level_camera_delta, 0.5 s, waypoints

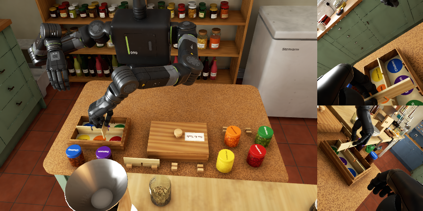R -410 593 837, 4 99 -13, 28 -14 -95, 60, tips 14 9 124, 21 84 125, 4 84 125, -13 85 122, -28 87 109. L -225 638 634, 1 100 -2, 100 -1 9, 0, tips 15 -39 123, 24 -51 125, 5 -54 124, -10 -43 56, -22 -41 51. Base. Camera 1590, -2 66 75, 100 3 0

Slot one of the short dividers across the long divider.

R501500500500500500501t500501500i500500500m500500500r500498500l500500500 L501503500499490503500t506475488i495515492m500512493r500500500l501501501 B501500500
